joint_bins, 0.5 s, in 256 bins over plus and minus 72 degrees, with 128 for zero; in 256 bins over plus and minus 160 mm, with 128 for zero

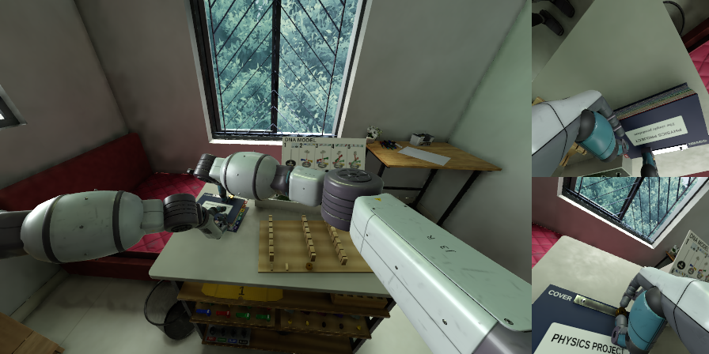R joints 112 1 -92 66 45 -87 95, 886 157 54, 0 -1 -100, 89 -46 1, 7, tips 24 39 133, 26 77 136, 9 54 85. L joints 112 57 -99 119 -134 47 73, 763 167 76, 94 -25 -25, 30 19 94, 0, tips 22 -43 153, 24 -73 155, 9 -54 93. Torso joints 380. Base. Head 0 32. Camera 241 0 573, 85 0 -53, 0 -100 0

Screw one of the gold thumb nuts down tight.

129 144 128 137 153 181 41 18 128 128 128 128 129 128 128 128 132 128 128 128 128 128 128 128 15 128 128 128 128 128 128 128 128 128 128 128 128 128 128 128
